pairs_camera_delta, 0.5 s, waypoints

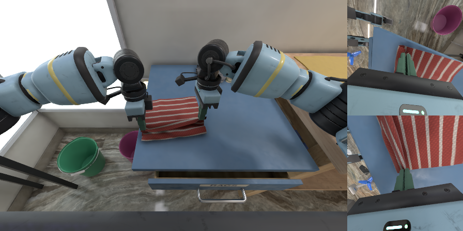R 101 1 490, -2 76 65, -10 -65 75, 2. L -108 36 470, 3 76 64, -11 -64 76, 2. Base. Head 0 52. Camera 571, 0 -62 -79

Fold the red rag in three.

R: position x=+6 y=+27 z=-46 rotation rx=+3.0 ry=+0.0 rz=+0.0 grip=+3 | L: position x=+5 y=+21 z=-35 rotation rx=+3.3 ry=-0.7 rz=+0.4 grip=+2
